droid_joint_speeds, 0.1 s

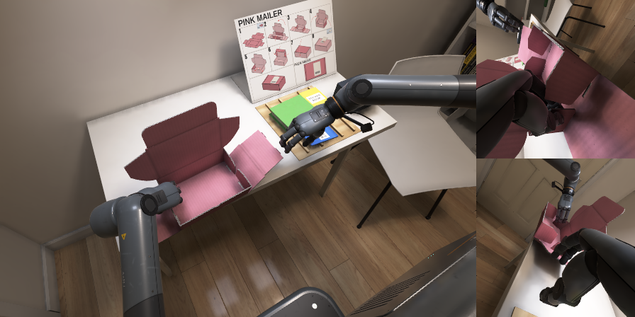R joints 42 76 -56 111 119 -38 -67, 521 -166 880, 17 22 -96, 10 97 24, 56, tips 16 11 124, 27 83 125, 6 83 124, -13 41 67. L joints 6 32 -7 105 64 -67 -88, 571 239 821, 54 0 -84, 1 100 0, 0, tips 17 -39 123, 24 -53 124, 6 -52 123, -13 -52 121. Torso joints 659. Base. Camera 167 225 1501, 52 -28 -81, -48 -88 0

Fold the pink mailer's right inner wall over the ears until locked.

[-0.28, -0.52, 0.17, -0.66, 0.27, -0.32, -0.84, 0.42, 0.000, 0.000, 0.000, 0.000, 0.000, 0.000, 0.000, 0.000, 0.000, 0.000, 0.000, 0.000, 0.00, 0.00, 0.00, 0.00, 0.00, 0.00, 0.00, 1.00, 0.000, 0.000, 0.000, 0.000, 0.000, 0.000, 0.000, 0.000, 0.000, 0.000, 0.000, 0.000, 0.001, 0.000, 0.000, 0.00]
